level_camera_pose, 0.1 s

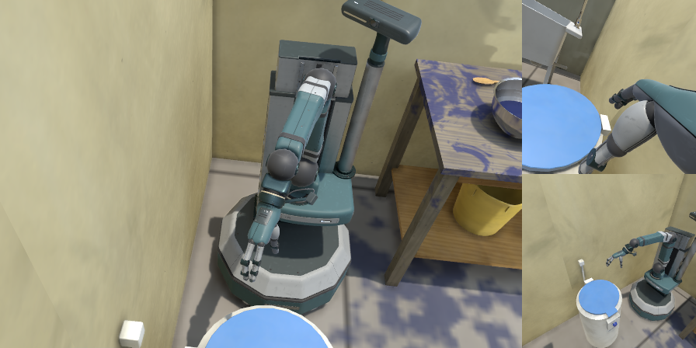R 80 968 612, 7 94 -33, -53 -25 -81, 96, tips 15 -12 123, 21 106 124, 4 106 125. Camera 1834, 6 73 68, 100 -8 0
R520742403507594467447475419096t500500500i500500500m500500500

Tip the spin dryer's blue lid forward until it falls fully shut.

R520737403507594465447474419096
